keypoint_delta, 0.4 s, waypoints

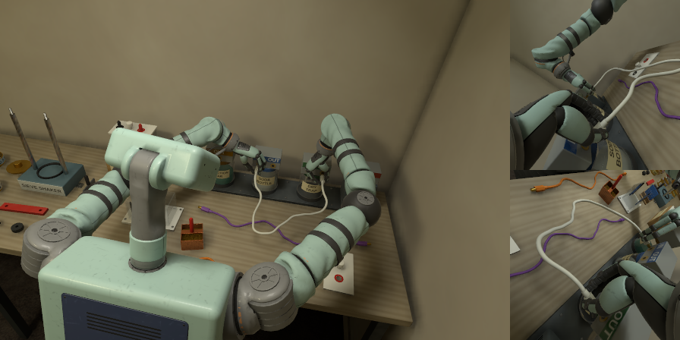R 266 702 845, 46 89 3, -88 46 7, 9, tips 12 25 105, 20 46 105, 5 48 106. L 54 701 878, 37 93 0, -91 36 19, 10, tips 12 -26 105, 20 -47 106, 6 -49 106. Base. Camera 850, 4 62 78, 100 -7 0

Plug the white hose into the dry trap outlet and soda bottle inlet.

R502500505492504503508496501t500514496i499494498m500492497 L502500508509496498491504502t501489497i499505498m499507498 B500500500
